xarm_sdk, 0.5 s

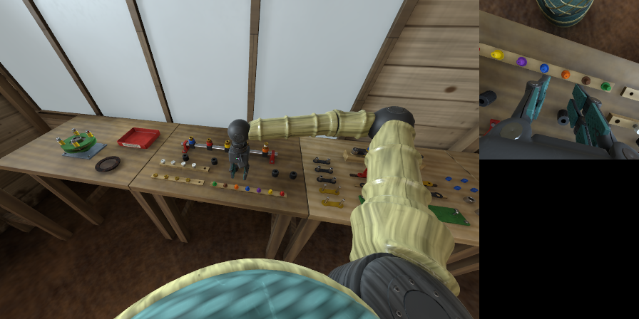R 610 -229 94, 1 0 -100, 54 84 1, 44. Head -22 43. Camera 127 -32 670, 67 -28 -69, -38 -93 0
arm.set_servo_cartesian([610.3, -228.8, 93.5, 179.7, 0.5, 147.5])
arm.set_gripper_position(333)
head.move(-22.3, 43.3)

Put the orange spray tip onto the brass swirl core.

arm.set_servo_cartesian([595.8, -206.6, 60.7, 179.6, 0.2, 147.5])
